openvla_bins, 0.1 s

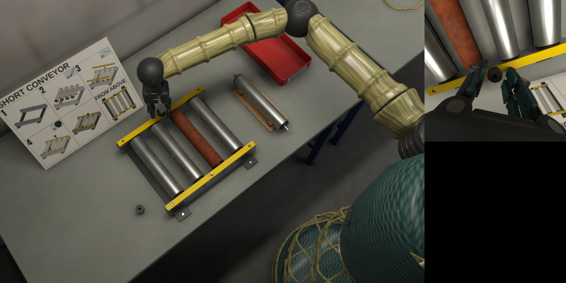R -181 -111 1432, 0 42 91, -100 4 -2, 39. Base. Camera 1371, -1 -41 -91

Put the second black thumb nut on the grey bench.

128 128 128 128 143 165 90 128 128 128
